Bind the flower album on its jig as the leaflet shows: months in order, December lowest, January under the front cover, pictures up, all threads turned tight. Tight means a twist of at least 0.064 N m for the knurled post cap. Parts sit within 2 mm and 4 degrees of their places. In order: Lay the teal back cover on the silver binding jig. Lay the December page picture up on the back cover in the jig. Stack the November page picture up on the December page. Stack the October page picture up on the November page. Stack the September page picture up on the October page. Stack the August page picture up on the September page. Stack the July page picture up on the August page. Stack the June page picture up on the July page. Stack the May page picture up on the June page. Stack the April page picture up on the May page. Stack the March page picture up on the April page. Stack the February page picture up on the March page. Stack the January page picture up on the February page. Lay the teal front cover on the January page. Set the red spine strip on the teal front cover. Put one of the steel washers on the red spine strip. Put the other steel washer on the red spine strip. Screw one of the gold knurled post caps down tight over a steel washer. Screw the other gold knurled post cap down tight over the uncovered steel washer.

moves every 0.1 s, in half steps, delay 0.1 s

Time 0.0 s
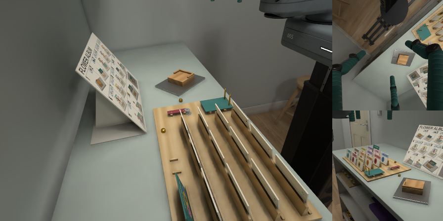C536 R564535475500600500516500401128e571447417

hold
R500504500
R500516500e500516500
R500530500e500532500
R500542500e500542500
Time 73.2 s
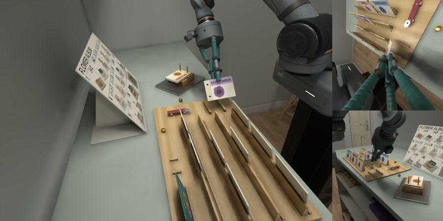C536 R539592415509576435409533526007e557499419

R500540498504500501510
R500520500502500502507
hold
hold
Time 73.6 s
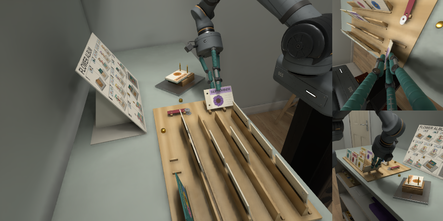C536 R539599414508576436409532526014e556504421

R498500502502498500507
R498510512
R495522525500500500513
R496532531
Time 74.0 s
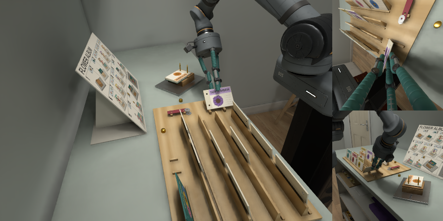C536 R539601416509577436409532526022e555505422

R496536531500500500507
R496530529
R496518529502500500515
R495490525
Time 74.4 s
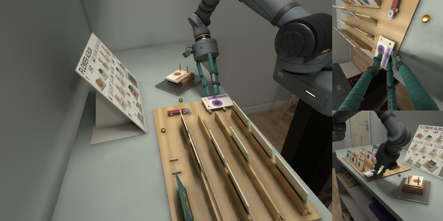C536 R538608423509576436409533526034e552511429

R498466514504502501520
R502464502512508500500
R505476489520516497516
R507490477530522496500
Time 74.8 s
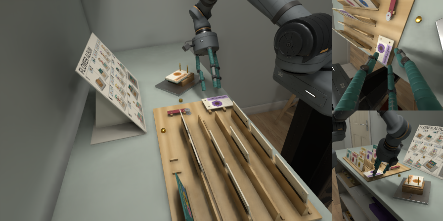C536 R538602425507580441410531532057e554507428

R508500471538526495520
R510502468542530496500
R510502468542530496516
R510502470544530494500
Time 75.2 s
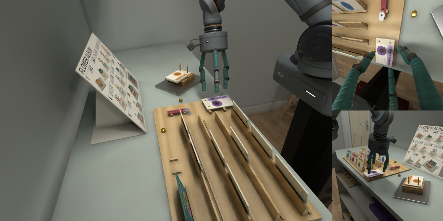C536 R540602419499594465421521557081e564496409

R510504472543530492517
R508504473538526495500
R507504479532522496500
R504510487520514497500
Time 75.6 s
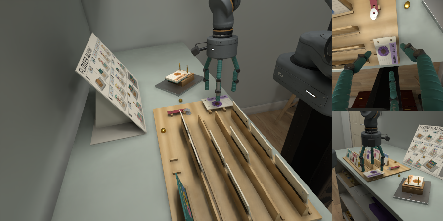C536 R542603412499600494435504576100e573488389

R499518496
R500514500
hold
hold
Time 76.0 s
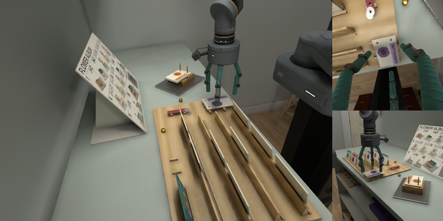C536 R542605411500600500439500579100e573487385

R500500500
hold
hold
hold
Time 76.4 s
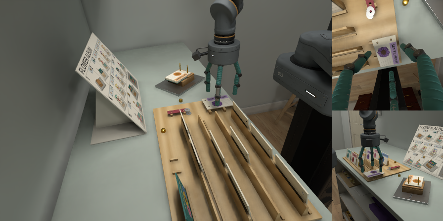C536 R542605411500600500439500579100e573487385

R500516500
R498532500502500500495
R496532501
R494524499
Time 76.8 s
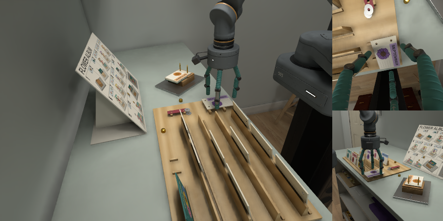C536 R542610411500600500439500579099e572489387

R496512501
R498504500
hold
R500500500500500500481
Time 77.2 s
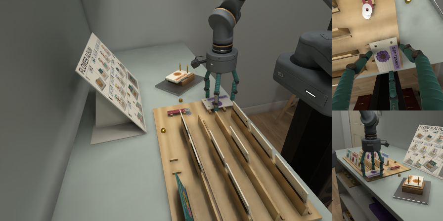C536 R541612411500600501439499579095e570491388

hold
hold
hold
hold
